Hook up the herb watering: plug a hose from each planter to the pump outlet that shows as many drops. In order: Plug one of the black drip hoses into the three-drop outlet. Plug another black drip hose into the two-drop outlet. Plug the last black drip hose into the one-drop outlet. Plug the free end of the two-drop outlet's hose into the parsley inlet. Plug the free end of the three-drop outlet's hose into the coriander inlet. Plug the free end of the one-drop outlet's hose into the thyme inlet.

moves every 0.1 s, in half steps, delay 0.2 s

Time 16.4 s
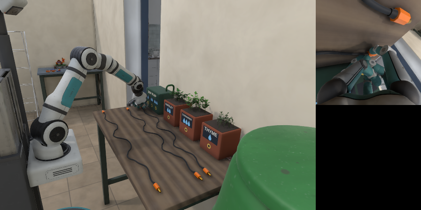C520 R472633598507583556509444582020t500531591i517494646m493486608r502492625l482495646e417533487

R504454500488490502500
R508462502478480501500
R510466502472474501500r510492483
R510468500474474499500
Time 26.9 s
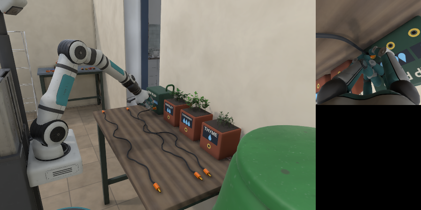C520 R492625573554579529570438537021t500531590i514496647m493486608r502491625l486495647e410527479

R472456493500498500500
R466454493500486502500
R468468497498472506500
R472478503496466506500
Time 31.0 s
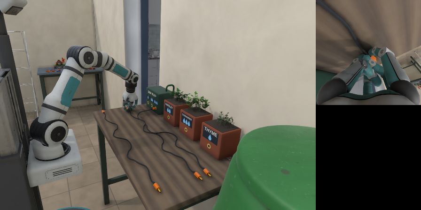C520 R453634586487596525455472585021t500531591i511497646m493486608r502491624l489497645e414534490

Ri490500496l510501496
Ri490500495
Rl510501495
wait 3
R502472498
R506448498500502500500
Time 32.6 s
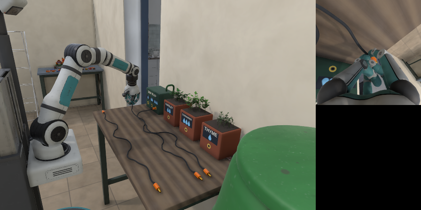C520 R459622587495596527483473595021t500531590i510499647m493486608r502491624l491498646e413531487

R516502498500536498500
R516502498500536500500
R516502498500538500500
R514502498500538500500
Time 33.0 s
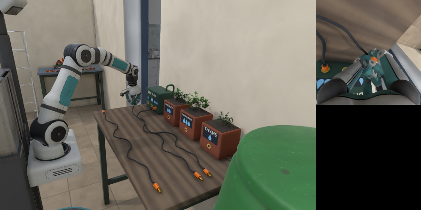C520 R464623587504596527513473595022t500531591i510499647m493486608r502491624l491498646e412531487

R516502496500538500500
R516500494500538500500
R516500494500538500500
R516500496500538500500
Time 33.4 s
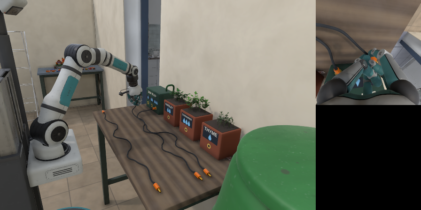C520 R468624587511596524540473588021t500531590i510499647m493486608r502491624l490498646e412532488

R516502494500538500500
R516500494500538500500
R516500492498536500500
R518500492498536500500
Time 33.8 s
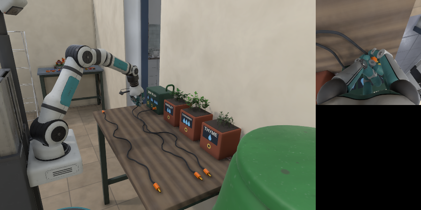C520 R471625587517596520563474573022t500531591i510499647m493486608r502491624l490498646e413533489

R520500493500538500500
R520500491500538500500
R524502489500528500500
R526500489500518498500
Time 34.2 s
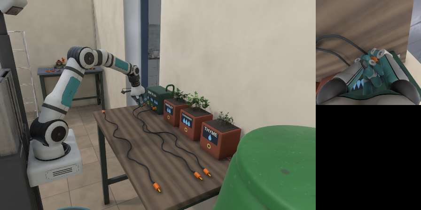C520 R476625585521597514581474553021t500531590i510499647m493486608r502491624l490499646e414535492

R518498492
R506498496500502500500
hold
hold
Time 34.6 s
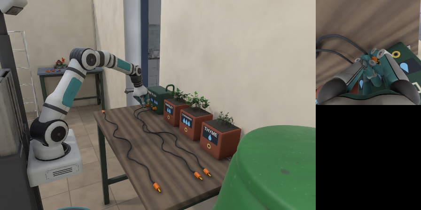C520 R480626584523597511586474543022t500531591i510499647m493486608r502491624l490498646e416536492

R504498498500508502500
R508498500500512506500
R510498504500508504500
R510496504
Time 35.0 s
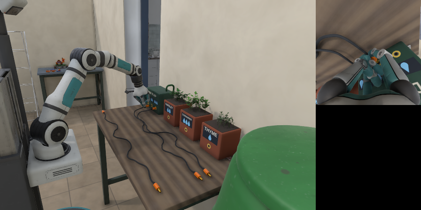C520 R481626584522597510588475540021t500531590i510499647m493486608r502491624l490498646e417537493

R510496504
R512496504
R512494504504496492500
R514494504506490484500
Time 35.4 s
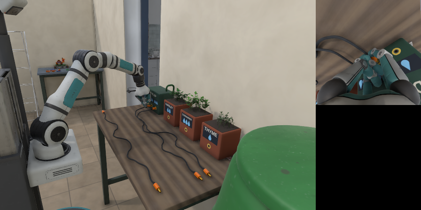C520 R483626585521597510589477538022t500531591i510498647m493486608r502491624l490498647e419539495

R516492506511490478500
R518492508513492474500
R520492509515494470500
R524490509517496468500l510507494
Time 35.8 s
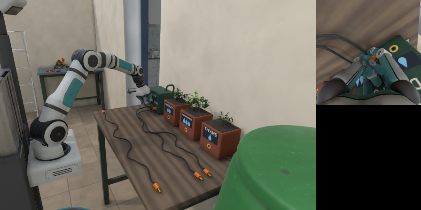C520 R486625587532594516584465541021t500531590i509493647m493486608r502491624l490494647e416536492

R526490511519498468500i491511494l510511493
R528490513517500470500i490512494l510512494
R522492511511500480500
hold
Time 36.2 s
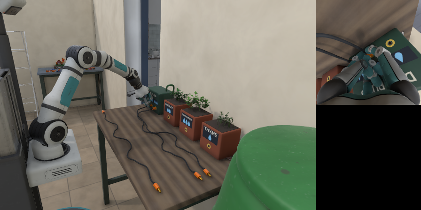C520 R489624588549583526574444538022t500531590i510485647m493486608r502491624l490486647e412533489

hold
R504504500
R490510492
R482512488
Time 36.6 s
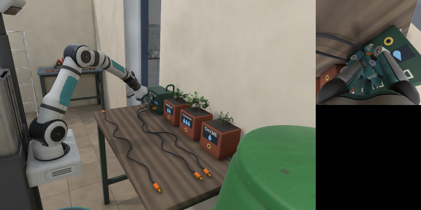C520 R489623588553580527571440537022t500531591i510483648m492486607r502491624l490483648e411532489

R482508488i489508493l510508494
R488502490i489502494l509501495
Ri489498495l508497497
Rl507497497
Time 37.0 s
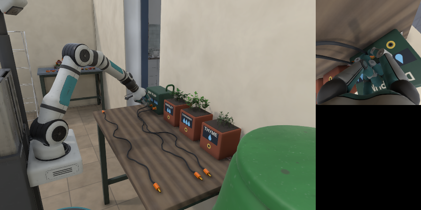C520 R486625587554579528570439536022t500531590i511498647m493486608r502491624l491498646e410531487

R494498496
Ri503499500l495498500
Ri506499500l490497500
Ri508498500
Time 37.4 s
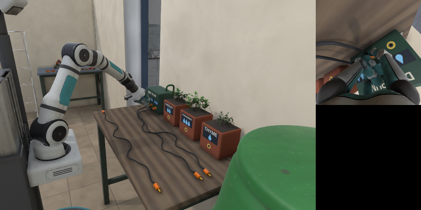C520 R486625586555579529570438536022t500531591i510497647m493486607r502491624l491498647e410530487

Ri504499501l495498501
Ri500499500l501500500
Ri498500500l504501500
hold
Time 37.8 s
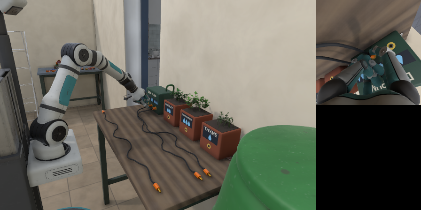C520 R485625586554579529570439536021t500531590i516495647m493486608r502491624l483495647e409530487

Ri498500500
hold
hold
R486474492
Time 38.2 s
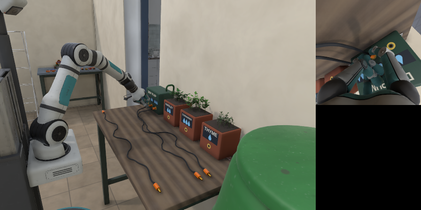C520 R485625586554579529570439536022t500531591i514495647m492486607r502491624l486496647e409530487

R470450485500498500500
R451444479500490502500
R437458478498480504500
R436472480498470504500
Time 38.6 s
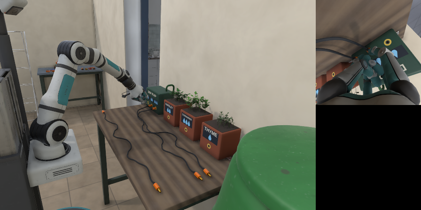C520 R479618584553579530569439539021t500531590i513495647m493486608r502491624l487496647e405526481

R440486482496466504500
R446492483496464506500
R448496485496462506500
R450498487496460506500
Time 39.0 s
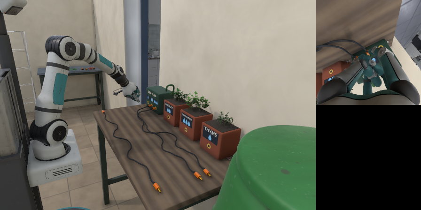C520 R465614580542581540559442556022t500531591i513495647m493486607r502491624l487496647e400522471

R450498487494460506500
R452498487494462504500
R452498487494462504500
R454498487494462504500
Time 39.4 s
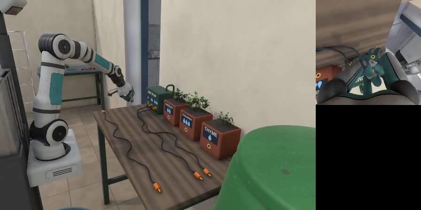C520 R454614578527584546543446573022t500531590i513495647m493486607r502491624l487496647e397520465

R454498487494460502500
R454498489494460502500
R454498489494462502500
R454500487492462502500
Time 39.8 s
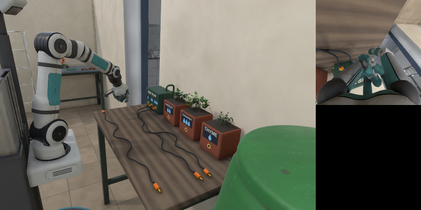C520 R444614576512587548521450584022t500532590i513495647m493486607r502491624l487496647e396519461

R452500487492460502500
R452500489494462500500
R450502489494462500500
R450502487494462500500
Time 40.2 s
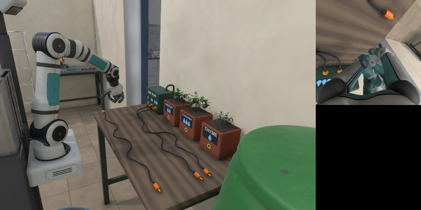C520 R433614574498589545496455589022t500531591i513495647m492486607r502491624l487496647e395519460

R448502489494462500500
R444506487492462498500
R444512487494464498500
R454520489496472500500
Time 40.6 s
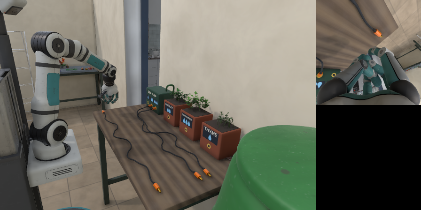C520 R422616571487592538470460587022t500531590i513495647m493486607r502491624l487496647e394519460

R466522491496482500500
R480516493498490500500
hold
hold
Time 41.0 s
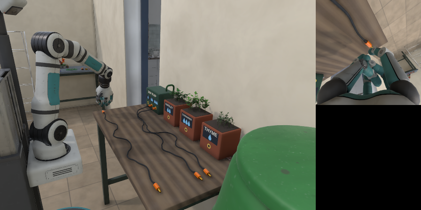C520 R414620569482593533457462582022t500531591i513495647m492486607r502491624l487496647e394519461

hold
hold
hold
R500526502494502496500
R500554504486502494500
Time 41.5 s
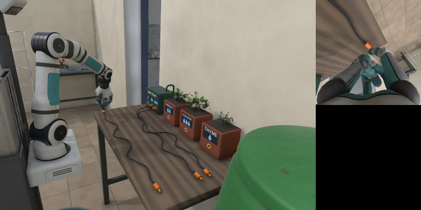C520 R414620569482593533457462582022t500531590i513495647m493486607r502491624l487496647e394519461

R500558504486500494500
R500544502490500494500
R500528498
R498518496
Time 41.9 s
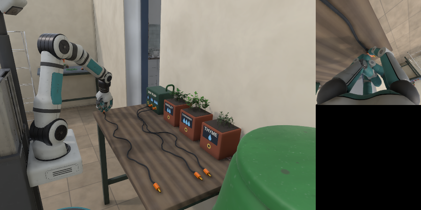C520 R414630570486596525456471585022t500532591i513495647m492486607r502491624l487496647e395521468

R498508498
Ri501500500
Rl500499500
R500502498i503499500l499498500
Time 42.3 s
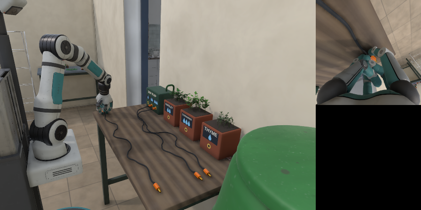C520 R414634570487596524456472585022t500531590i513496647m493486607r502491624l487496647e396521471

Ri491503496l510502496
Ri485505493l515504494
Rl512503495
Ri488502494l510501495
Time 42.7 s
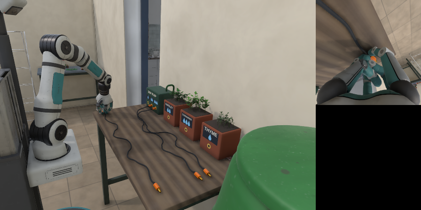C520 R414634570487596524456473585022t500532591i511497645m492486607r502491624l490497645e396521471

hold
Ri488500494
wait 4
R504474502
R514446508
R541438527
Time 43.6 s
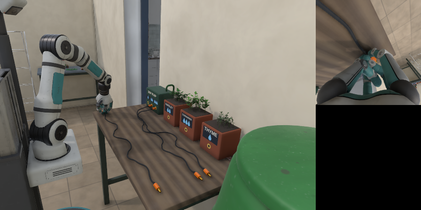C520 R414634570487596524456473585022t500532590i510498646m492486607r502491624l490498646e396521470

R563448540500502500500
R561468540500516500500
R549484531500532500500
R539492527500538500500
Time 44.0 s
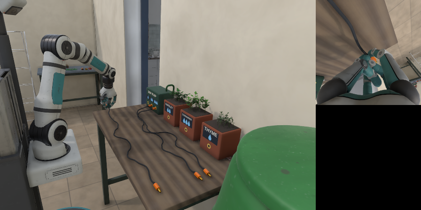C520 R422623575487596525456472585022t500531590i510498646m492486607r502491624l490498646e398522472

R535494525500538498500
R535494523500538498500
R533496521500538500500
R531496521500540500500
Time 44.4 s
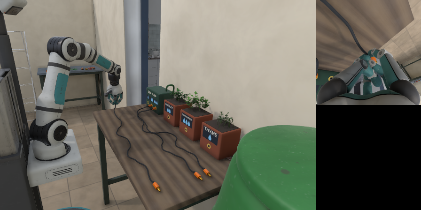C520 R432621583495596526482473595022t500532590i510498646m492486607r502491624l490498646e401524478

R531498521500540498500
R531498521500538498500
R530500519500538500500
R530500519502538500500
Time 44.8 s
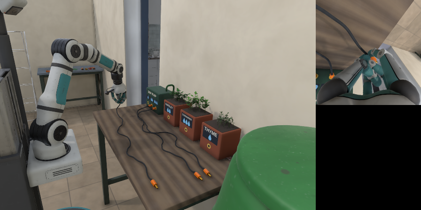C520 R440621588503596526511474596022t500531590i510498646m492486607r502491624l490498646e403527482

R530502519502538500500
R530502519500538500500
R531502521500538498500
R531504521500538498500
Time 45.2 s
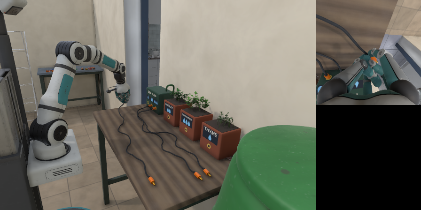C520 R446621592509596525534473590022t500532590i510498646m492486607r502491624l490498646e404529486

R532504517500538500500
R534504515500538500500
R536506513500540500500
R538506511500540500500
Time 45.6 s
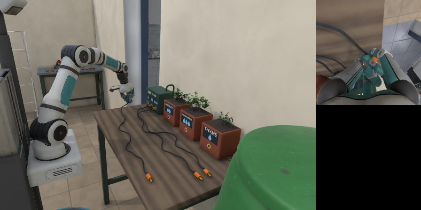C520 R454623597517597520561474575022t500532591i510498646m492486607r502491624l490498646e408534494

R542506507500538500500
R546504499500536498500
R548504493500534498500
R548504489502522500500
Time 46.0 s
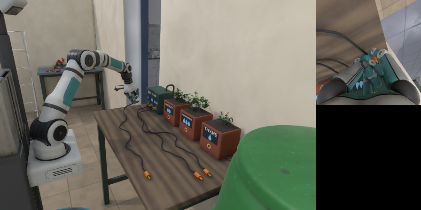C520 R463625599521597514580474554022t500531590i510498646m492486607r502491624l490498646e411540500

R542502487502508500500
R524500491
hold
hold
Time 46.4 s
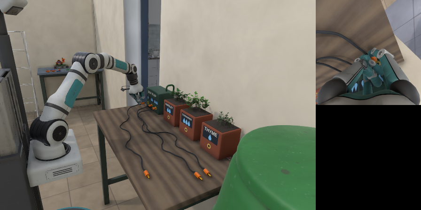C520 R473626598523597511587474543022t500532591i510498646m492486607r502491624l490498646e415542501

hold
R504496498498504502500
R508496500498508504500
R510498502
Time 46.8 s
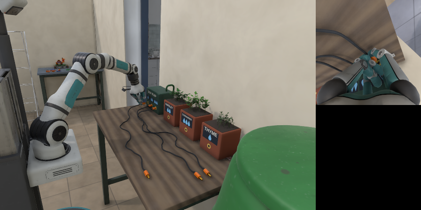C520 R473626598523597511587475542022t500531590i510498646m492486607r502491624l490498646e415543501

R510498504500502502500
R512496504
R512496504500500498500
R512494504504496492500
